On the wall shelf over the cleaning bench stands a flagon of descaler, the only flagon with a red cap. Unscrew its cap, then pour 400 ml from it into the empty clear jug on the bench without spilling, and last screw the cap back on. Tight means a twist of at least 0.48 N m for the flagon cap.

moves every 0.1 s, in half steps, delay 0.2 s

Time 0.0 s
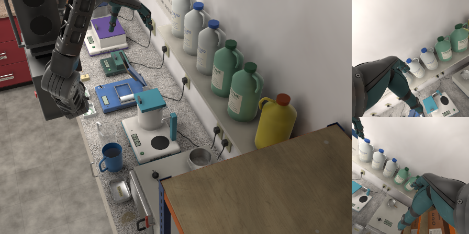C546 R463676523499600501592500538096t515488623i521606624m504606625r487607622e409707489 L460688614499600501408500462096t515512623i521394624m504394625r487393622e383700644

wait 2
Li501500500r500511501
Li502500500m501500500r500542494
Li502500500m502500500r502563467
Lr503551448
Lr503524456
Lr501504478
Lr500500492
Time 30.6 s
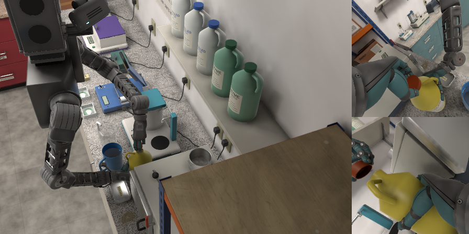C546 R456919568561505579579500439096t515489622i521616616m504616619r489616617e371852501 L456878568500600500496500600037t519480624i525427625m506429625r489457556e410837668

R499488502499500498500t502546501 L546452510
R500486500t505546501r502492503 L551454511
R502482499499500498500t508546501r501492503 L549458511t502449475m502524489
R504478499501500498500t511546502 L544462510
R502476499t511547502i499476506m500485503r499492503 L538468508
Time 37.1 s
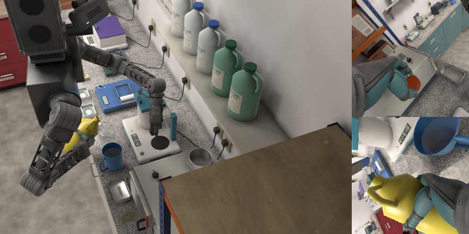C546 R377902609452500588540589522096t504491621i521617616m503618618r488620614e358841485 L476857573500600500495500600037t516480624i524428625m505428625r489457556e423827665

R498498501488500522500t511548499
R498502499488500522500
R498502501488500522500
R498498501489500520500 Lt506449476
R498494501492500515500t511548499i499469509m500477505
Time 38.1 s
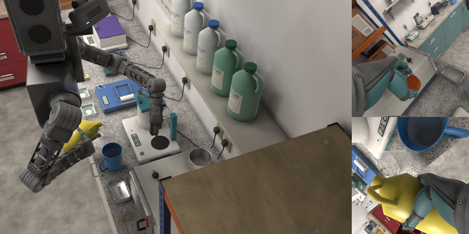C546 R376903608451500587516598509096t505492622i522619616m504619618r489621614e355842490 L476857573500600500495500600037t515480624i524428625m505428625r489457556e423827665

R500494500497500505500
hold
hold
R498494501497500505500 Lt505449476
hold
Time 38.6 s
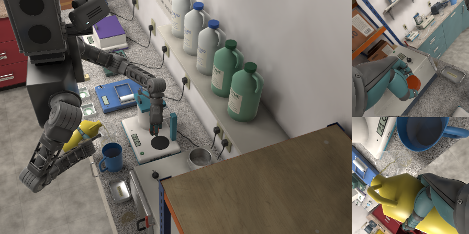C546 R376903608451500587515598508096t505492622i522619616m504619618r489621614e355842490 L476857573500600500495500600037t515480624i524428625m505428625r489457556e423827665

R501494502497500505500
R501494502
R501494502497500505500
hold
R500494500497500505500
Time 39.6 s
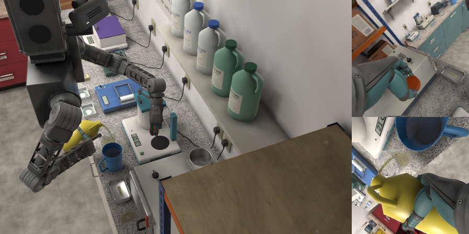C546 R376903608451500587513599507096t505492622i522619616m504619618r489621614e355842490 L476857573500600500495500600037t514480624i524428625m505428625r489457556e423827665

hold
hold
hold
hold
hold
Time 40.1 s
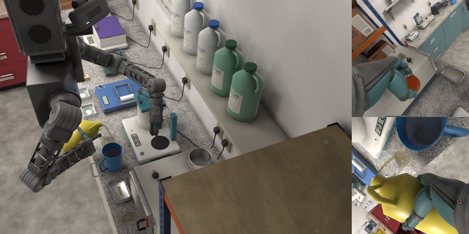C546 R376903608451500587513599507096t505492622i522619616m504619618r489621614e355842490 L476857573500600500495500600037t514480624i524428625m505428625r489457556e423827665

R501494502497500505500
R501494502496500507500
hold
R500494500495500505500
R500494500495500505500
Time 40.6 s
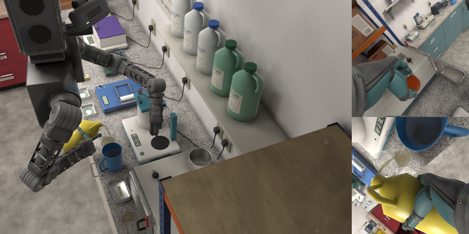C546 R376902608451500587512599507096t505492622i522619616m504619618r489621614e355842491 L476857573500600500495500600037t514480624i524428625m505428625r489457556e423827665

R500494500496500507500
hold
hold
R499494502
R499494502497500505500
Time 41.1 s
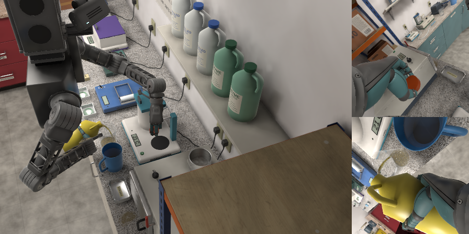C546 R377902608451500587510599505096t506492622i522619616m504619618r489621614e355842491 L476857573500600500495500600037t514480624i524428625m505428625r489457556e423827665

hold
hold
R500494500497500505500
hold
hold
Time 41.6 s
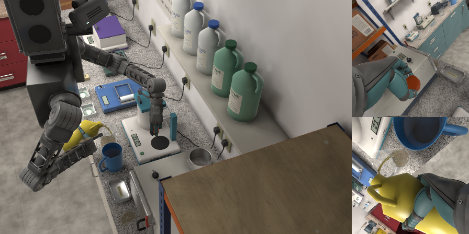C546 R376902608451500587509600504096t506492622i522619616m504619618r489620614e355842491 L476857573500600500495500600037t514480624i524428625m505428625r489457556e423827665

hold
hold
R500496500
R499498502
hold
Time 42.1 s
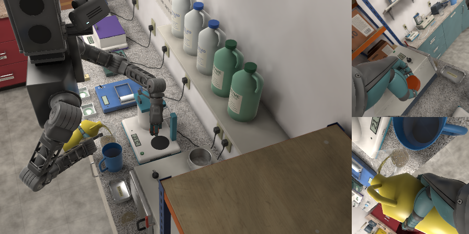C546 R376902608451500587508600504096t507492622i522619616m504619618r489620614e355842491 L476857573500600500495500600037t514480624i524428625m505428625r489457556e423827665

hold
hold
hold
hold
hold
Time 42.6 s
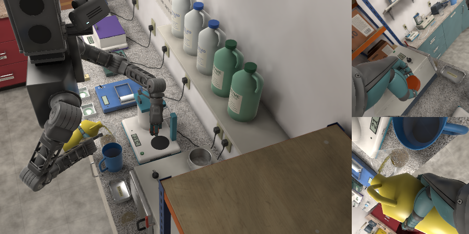C546 R376902608451500587508600504096t507492622i522619616m504619618r489620614e355842492 L476857573500600500495500600037t514480624i524428625m505428625r489457556e423827665

R500496500497502505500
R501494502498502507500
R501494502496500507500
hold
R500494500497500505500
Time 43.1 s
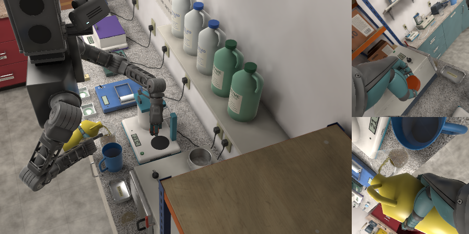C546 R376902608452500588507600504096t507492622i522619616m504619618r489620614e355842492 L476857573500600500495500600037t514480624i524428625m505428625r489457556e423827665

hold
hold
hold
R498496501497500505500
hold
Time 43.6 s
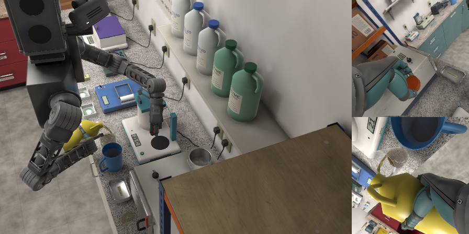C546 R376902608452500588505600502096t507492622i522619616m504619618r489620614e355842492 L476857573500600500495500600037t514480624i524428625m505428625r489457556e423827665

R501496502
hold
hold
hold
hold
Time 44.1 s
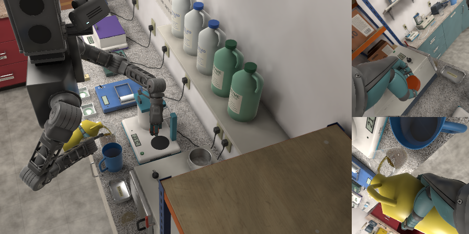C546 R376902608452500588504600502096t508492622i522619616m504619618r489620614e355842492 L476857573500600500495500600037t514480624i524428625m505428625r489457556e423827665

hold
hold
hold
hold
hold
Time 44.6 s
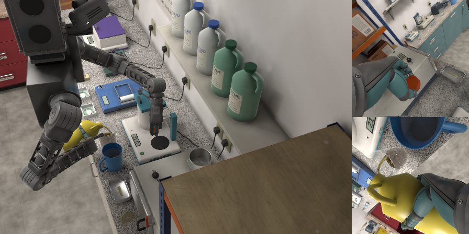C546 R376902608452500588504600502096t508492622i522619616m504619618r489620614e355843493 L476857573500600500495500600037t514480624i524428625m505428625r489457556e423827665

R500496500500500500500
R500498500504500493500
R500500500510500483500
R500498500512500478500
R500494500512500478500
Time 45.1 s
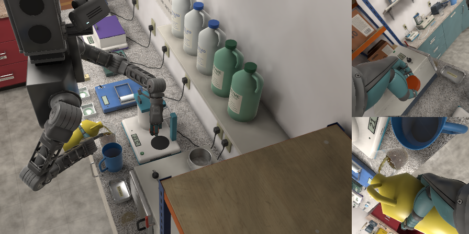C546 R376902608452500588507600504096t508492622i522619616m504619618r489620614e355842492 L476857573500600500495500600037t514480624i524428625m505428625r489457556e423827665

R502490501512500478500
R502488501512500478500
R503492503512500478500
R501496504511500480500
R501498504506500490500
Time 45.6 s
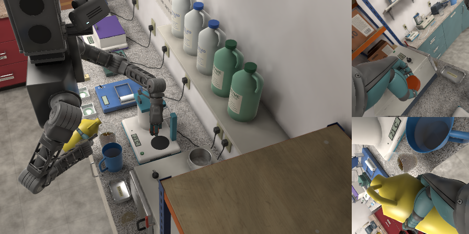C546 R377902609452500588531594517096t505492622i522618616m504619618r489620614e356841487 L476857573500600500495500600037t514480624i524428625m505428625r489457556e423827665

R501496502
hold
hold
hold
hold
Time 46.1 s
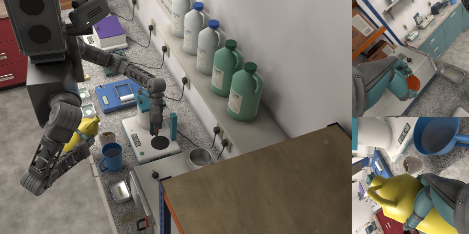C546 R377902609452500588541589522096t504492621i522618616m504619618r489620614e358841485 L476857573500600500495500600037t514480624i524428625m505428625r489457556e423827665

hold
hold
hold
hold
hold
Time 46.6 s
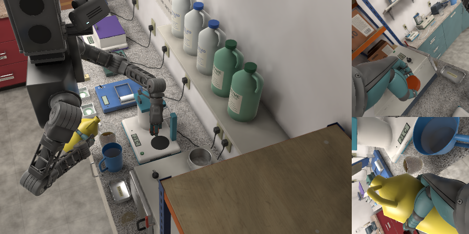C546 R377902609452500588541589522096t504492621i522618616m504619618r489620614e358841485 L476857573500600500495500600037t514480624i524428625m505428625r489457556e423827665

hold
Lt508449476
hold
hold
hold
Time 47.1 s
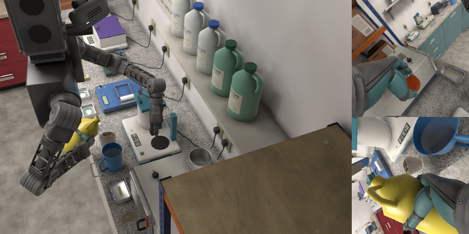C546 R377902609452500588541589522096t504492621i522618616m504619618r489620614e358841485 L476857573500600500495500600037t514480624i524428625m505428625r489457556e423827665

hold
hold
hold
hold
hold
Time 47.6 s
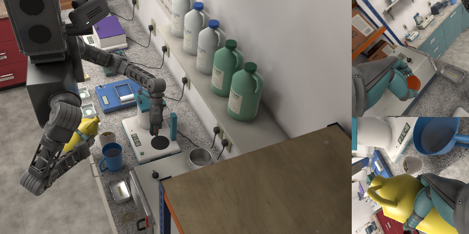C546 R377902609452500588541589522096t504492621i522618616m504619618r489620614e358841485 L476857573500600500495500600037t515480624i524428625m505428625r489457556e423827665

hold
hold
hold
hold
hold
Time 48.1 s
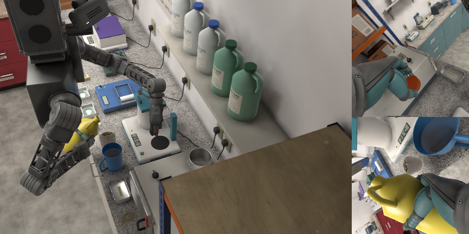C546 R377902609452500588541589522096t504492621i522618616m504619618r489620614e358841485 L476857573500600500495500600037t515480624i524428625m505428625r489457556e423827665

hold
hold
hold
Lt506449476
hold
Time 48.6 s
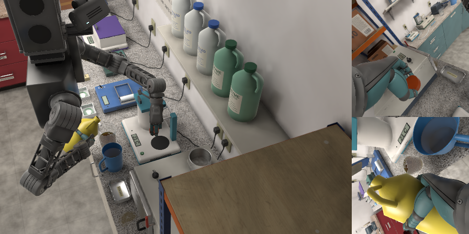C546 R377902609452500588541589522096t504492621i522618616m504619618r489620614e358841485 L476857573500600500495500600037t515480624i524428625m505428625r489457556e423827665

hold
hold
hold
hold
hold
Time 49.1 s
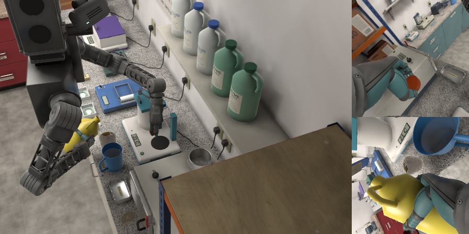C546 R377902609452500588541589522096t504492621i522618616m504619618r489620614e358841485 L476857573500600500495500600037t515480624i524428625m505428625r489457556e423827665

hold
hold
hold
hold
hold
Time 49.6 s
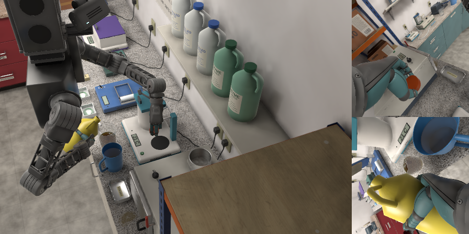C546 R377902609452500588541589522096t504492621i522618616m504619618r489620614e358841485 L476857573500600500495500600037t515480624i524428625m505428625r489457556e423827665

hold
hold
hold
Lt505449476
hold
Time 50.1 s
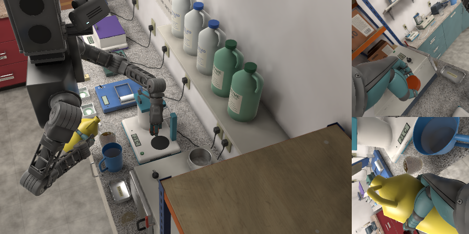C546 R377902609452500588541589522096t504492621i522618616m504619618r489620614e358841485 L476857573500600500495500600037t515480624i524428625m505428625r489457556e423827665

hold
hold
hold
hold
hold
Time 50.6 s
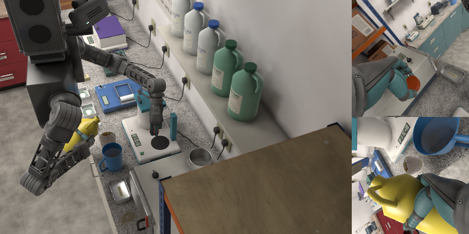C546 R377902609452500588541589522096t504492621i522618616m504619618r489620614e358841485 L476857573500600500495500600037t513480624i524428625m505428625r489457556e423827665

hold
hold
hold
R500494500498500501500
R502486501501500496500
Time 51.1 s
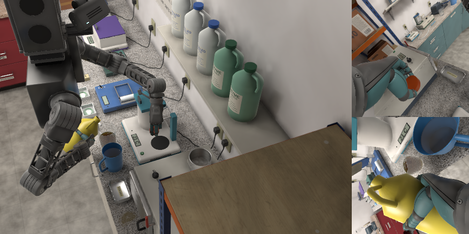C546 R377902609452500588541589522096t504492621i522618616m504619618r489620614e358841485 L476857573500600500495500600037t513480624i524428625m505428625r489457556e423827665

R507478502506500490500
R511468503508500485500
R515462500511500480500
R521454494512502478500
R531448485514508475500
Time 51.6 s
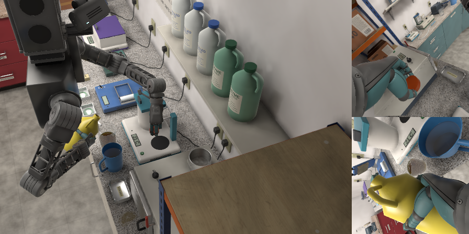C546 R378898609452500588549583526096t503492621i522618616m504619618r489620614e358841483 L476857573500600500495500600037t513480624i524428625m505428625r489457556e423827665

R547440468512516476500
R559436452509522479500
R565434444507526479500 Lt508449476
R565434442507526479500
R565434444507526479500
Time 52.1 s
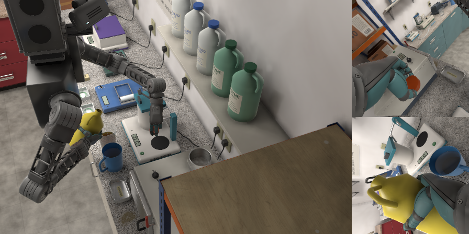C546 R387886604460501592568567529096t503491621i521618616m504619618r489620614e361836472 L476857573500600500495500600037t513480624i524428625m505428625r489457556e423827665

R567434444505528480500
R567436444504528478500 L500500500
R568440446502528479500t513550499i499469508m501477505
R569454451500528479500
R567468456500530479500
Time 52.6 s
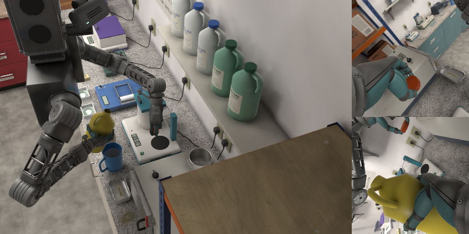C546 R408868587487502599588547511096t503491621i521618616m503618619r488620614e358824461 L476857573500600500495500600037t514480624i524428625m505428625r489457556e423827665

R566486463500532479500
R566502469498532480500e490516524
R564520478495532481500e493530535
R566534483495532483500e487542558
R563550488495532483500t509551499m502479505r501492503e483548571
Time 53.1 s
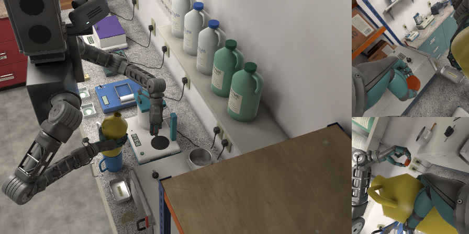C546 R427863576515502599595528485096t505491621i520618616m503618619r488619615e353821462 L476857573500600500495500600037t514480624i524428625m505428625r489457556e423827665

R562560493493532483500e491554579
R561564495492534486500e501556583
R561568495492534486500e512556586
R557576496490530486500e524554585
R551582498490526488500e534550578
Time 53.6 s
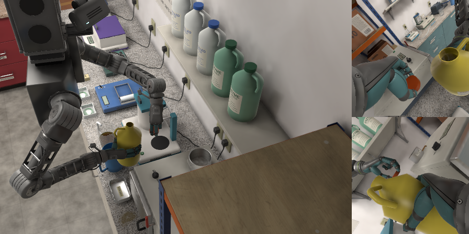C546 R445878572544502590589511456096t503490621i520617617m503617620r488619615e352835480 L476857573500600500495500600037t514480624i524428625m505428625r489457556e424827665

R534584497494518493500t510552499i501470508e544544560
R516582498495510497500e545536543
R506574498e542530532
R504562499498500501500e537526527
R504546499
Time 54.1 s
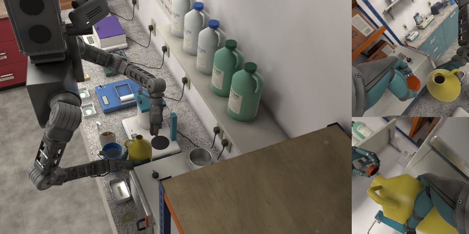C546 R456901571562502579579500438096t504490621i520617617m503617620r488619615e362847497 L476857573500600500495500600037t514480624i524428625m505428625r489457556e423827665

R502534499 L498502499
R499524498 L484514494t509449476
R501516496 L468526488
R500512492 L453538482
R501510489496500501500 L445546480
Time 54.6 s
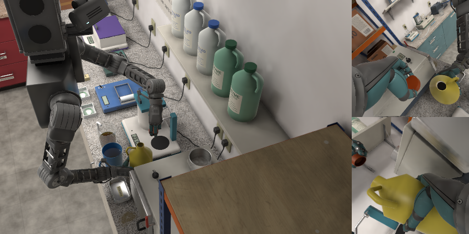C546 R456914571561503579579500439096t503490621i520617617m503617620r488619615e370851502 L475858572500600500495500600037t514480624i524428625m505428625r489457556e423828665

R501510487494500502500t507552499i501471508m501481504 L445546480
R501512487495500504500 L449540481
R499514488495500504500t502553498r501494502 L458534485
R497514490495500504500t499554497i501470508m501482503 L468526490
R498510494494500502500t497555497i502470508 L482514495t505449476
